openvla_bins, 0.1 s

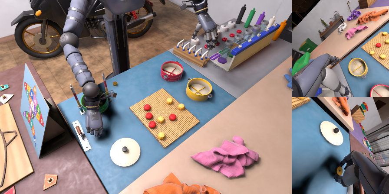R -239 175 901, -19 68 71, 32 72 -61, 13, tips 15 26 124, 15 64 125, 7 44 72, -10 40 63, -21 39 58. L 287 -284 932, -1 65 76, -56 -63 53, 96, tips 15 12 123, 21 -106 124, 4 -106 125, -13 -107 122, -28 -104 102. Base. Camera 818, 1 -65 -76

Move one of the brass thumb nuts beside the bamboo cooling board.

128 123 123 128 128 128 0 128 128 128 128 128 128 128 128 127 128 128 128 128 129 127 128 128 128 128 128 128 255 128 128 128 128 128 128 128 128 128 128 128 128 128 128 128 128 128 128
